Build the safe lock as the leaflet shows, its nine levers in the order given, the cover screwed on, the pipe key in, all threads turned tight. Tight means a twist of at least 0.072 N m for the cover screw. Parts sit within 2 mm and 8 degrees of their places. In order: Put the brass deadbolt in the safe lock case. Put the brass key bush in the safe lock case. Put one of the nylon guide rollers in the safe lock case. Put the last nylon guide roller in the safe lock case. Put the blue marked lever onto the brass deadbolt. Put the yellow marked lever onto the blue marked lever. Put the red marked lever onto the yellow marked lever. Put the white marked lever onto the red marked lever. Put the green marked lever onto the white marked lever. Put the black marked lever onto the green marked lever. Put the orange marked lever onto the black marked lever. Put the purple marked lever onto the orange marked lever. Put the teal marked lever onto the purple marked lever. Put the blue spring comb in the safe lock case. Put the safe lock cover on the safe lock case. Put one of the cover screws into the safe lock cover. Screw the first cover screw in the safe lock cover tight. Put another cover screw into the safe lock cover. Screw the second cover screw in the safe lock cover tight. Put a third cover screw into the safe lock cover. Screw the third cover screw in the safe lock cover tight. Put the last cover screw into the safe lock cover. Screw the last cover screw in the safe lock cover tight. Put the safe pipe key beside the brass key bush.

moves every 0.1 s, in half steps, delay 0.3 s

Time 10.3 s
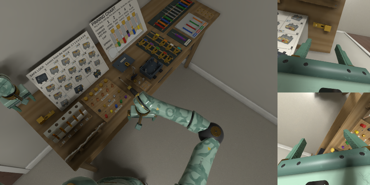C563 R512725324500600500400500502110e577672291 L365721338500600500431500427070e349661268

R583498461498510499500 L499596490
R585498460498510499500 L500590496
R582500462498510499500 L501578498
R575502466498508499500 L499564497
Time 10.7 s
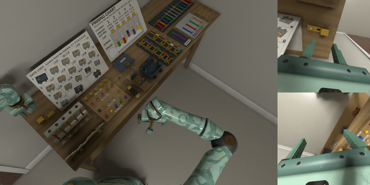C563 R526725318500600501400500507110e589672282 L364738335500600499432499427048e347668266

R561508472498506499500 L499550497
R546514477500506500500 L500536500
R526512487 L500518500
L500506500
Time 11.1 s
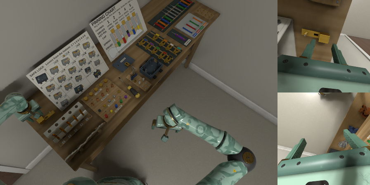C563 R543725310500600500401500514110e601672267 L364755334500600499432499427048e348674268

hold
hold
hold
hold
